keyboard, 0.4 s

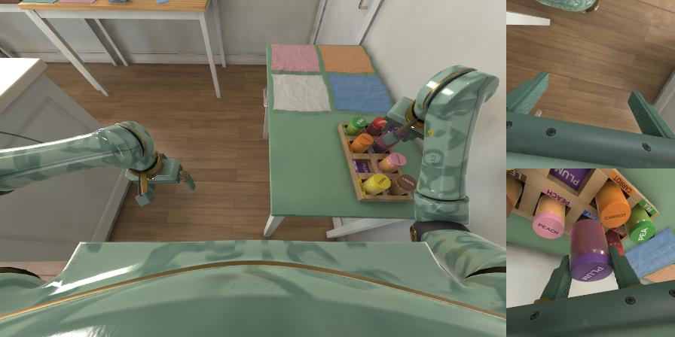R 417 383 323, 33 88 34, -73 1 68, 48. L -242 470 190, 0 100 0, -100 0 -1, 110. Base. Head 0 62. Camera 1353, 0 88 47, 100 0 0

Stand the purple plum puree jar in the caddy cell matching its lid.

R> a29 f21 s35 q1 x10
